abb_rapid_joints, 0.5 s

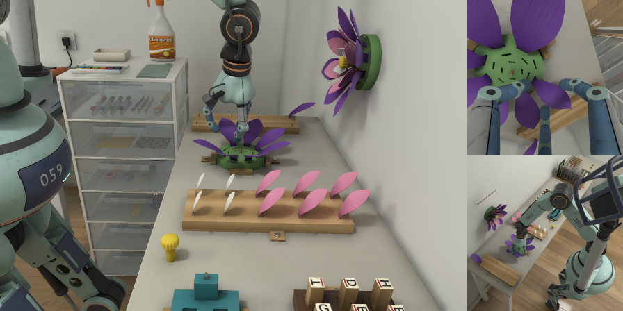R joints -22 34 113 23 28 -120, 383 230 57, -9 21 -97, -51 83 23, 54, tips 0 -35 146, 30 17 146, -31 17 147. Torso joints 290. Base. Camera 481 -534 365, -10 89 -44, 99 13 3
MoveAbsJ [-22.4,34.5,112.9,23.1,28.0,-119.8], vmax, fine, tool0;
g_MoveTo 54.2;
Set_thumb [0.0,-35.4,146.4];
Set_index [30.2,17.3,146.3];
Set_middle [-30.6,17.2,146.8];
Set_torso [290.0];
Set_base [0.0,0.0,0.0];

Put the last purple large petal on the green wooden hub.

MoveAbsJ [-22.5,33.0,113.1,22.3,29.1,-118.8], vmax, fine, tool0;
g_MoveTo 59.4;
Set_thumb [0.0,-37.5,146.4];
Set_index [32.2,18.6,146.3];
Set_middle [-32.2,18.7,146.7];
